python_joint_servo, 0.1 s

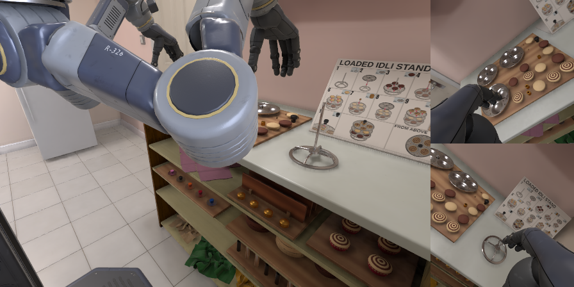R joints 70 82 -49 101 72 -97 21, 474 -356 1151, 0 0 -100, 100 0 0, 96, tips 15 -12 123, 21 106 124, 4 106 125, -13 107 122, -28 104 102. L joints -71 77 49 104 -69 -98 -19, 466 27 1131, 0 0 -100, -100 0 0, 96, tips 15 12 123, 21 -106 124, 4 -106 125, -13 -107 122, -28 -104 102. Torso joints 597. Base. Camera 24 -648 1230, 63 64 -44, 71 -70 -1
right.servo_j([1.214, 1.425, -0.861, 1.765, 1.258, -1.699, 0.362])
right.gripper.move(0.096)
right.move_thumb(0.015, -0.012, 0.123)
right.move_index(0.021, 0.106, 0.124)
right.move_middle(0.004, 0.106, 0.125)
right.move_ring(-0.013, 0.107, 0.122)
right.move_little(-0.028, 0.104, 0.102)
left.servo_j([-1.240, 1.335, 0.855, 1.811, -1.205, -1.709, -0.325])
left.gripper.move(0.096)
left.move_thumb(0.015, 0.012, 0.123)
left.move_index(0.021, -0.106, 0.124)
left.move_middle(0.004, -0.106, 0.125)
left.move_ring(-0.013, -0.107, 0.122)
left.move_little(-0.028, -0.104, 0.102)
torso.move(0.597)
base.move(0.000, 0.000, 0.000)

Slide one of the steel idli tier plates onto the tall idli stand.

right.servo_j([1.214, 1.426, -0.861, 1.764, 1.259, -1.700, 0.363])
right.move_middle(0.004, 0.105, 0.125)
left.servo_j([-1.239, 1.337, 0.854, 1.810, -1.207, -1.711, -0.326])
